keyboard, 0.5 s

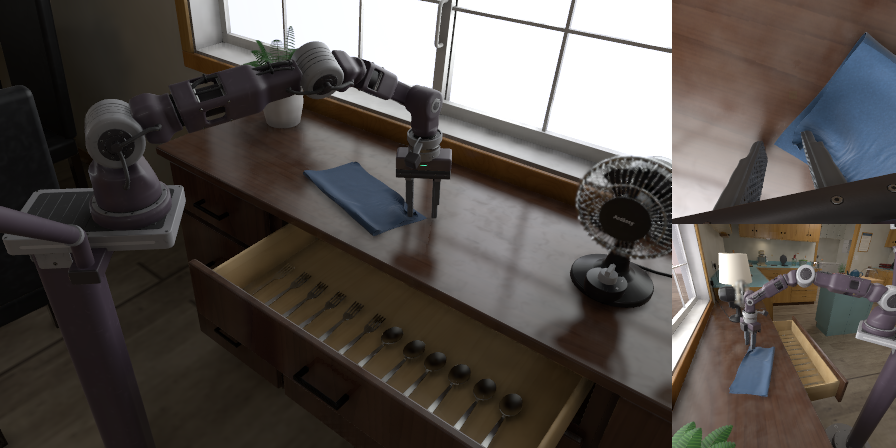R 192 681 1039, 7 100 3, -98 6 18, 40. Camera 856, 0 57 82, 100 0 0

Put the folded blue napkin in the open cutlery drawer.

> d16 r31 s8 i2 e7 l3
